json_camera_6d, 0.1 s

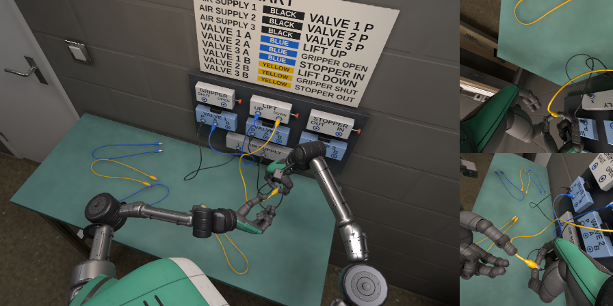R 151 119 1003, 12 81 58, -63 -39 67, 1, tips 19 35 106, 19 57 107, 7 45 63, -10 43 56, -22 42 51. L 109 150 949, 73 -57 38, -42 -81 -40, 29, tips 15 -25 124, 23 -69 125, 6 -69 126, -10 -40 66, -22 -39 59. Base. Camera 1104, -1 -59 -80
{"right": {"position": [0.151, 0.119, 1.003], "rotation": [-0.765, 0.444, -0.466, -0.633, -0.388, 0.670], "gripper": 0.001, "thumb": [0.019, 0.035, 0.106], "index": [0.019, 0.057, 0.107], "middle": [0.007, 0.045, 0.063], "ring": [-0.010, 0.043, 0.056], "little": [-0.022, 0.042, 0.051]}, "left": {"position": [0.109, 0.150, 0.949], "rotation": [-0.536, -0.130, 0.834, -0.425, -0.812, -0.400], "gripper": 0.029, "thumb": [0.015, -0.025, 0.124], "index": [0.023, -0.069, 0.125], "middle": [0.006, -0.069, 0.126], "ring": [-0.010, -0.040, 0.066], "little": [-0.022, -0.039, 0.059]}, "base": [0.000, 0.000, 0.000]}

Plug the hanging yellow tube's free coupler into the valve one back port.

{"right": {"position": [0.151, 0.119, 1.003], "rotation": [-0.765, 0.444, -0.466, -0.633, -0.388, 0.669], "gripper": 0.000, "thumb": [0.020, 0.044, 0.101], "index": [0.020, 0.049, 0.103], "middle": [0.007, 0.045, 0.064], "ring": [-0.010, 0.043, 0.055], "little": [-0.021, 0.041, 0.051]}, "left": {"position": [0.125, 0.137, 0.957], "rotation": [-0.535, -0.137, 0.834, -0.436, -0.800, -0.412], "gripper": 0.029, "thumb": [0.015, -0.025, 0.124], "index": [0.024, -0.069, 0.125], "middle": [0.006, -0.069, 0.126], "ring": [-0.010, -0.040, 0.067], "little": [-0.021, -0.040, 0.059]}, "base": [0.000, 0.000, 0.000]}
